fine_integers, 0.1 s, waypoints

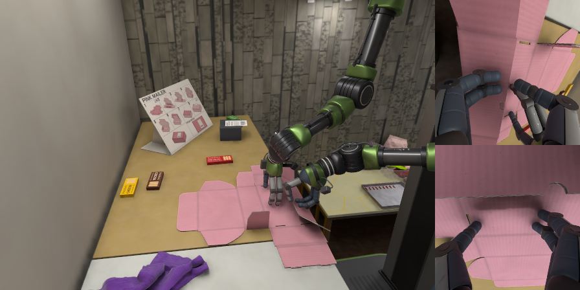R 522 -90 19, 9 1 -100, 1 100 1, 91, tips 0 -54 145, 12 58 146, -12 50 147. L 473 15 41, 52 -1 -86, 86 0 52, 18, tips 0 19 129, 12 -18 130, -12 -15 129. Base. Camera 808 767 643, -11 -90 -43, -99 14 -4
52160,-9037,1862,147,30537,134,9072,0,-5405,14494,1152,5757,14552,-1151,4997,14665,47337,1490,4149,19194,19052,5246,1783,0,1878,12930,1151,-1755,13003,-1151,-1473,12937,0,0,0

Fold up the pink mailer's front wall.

51900,-9221,688,127,30549,1,7577,0,-4808,14581,1152,4857,14752,-1151,5091,14726,47388,1467,3242,19151,19067,5371,3558,0,1882,12937,1152,-3228,13835,-1152,-3473,13932,-10,-5,6
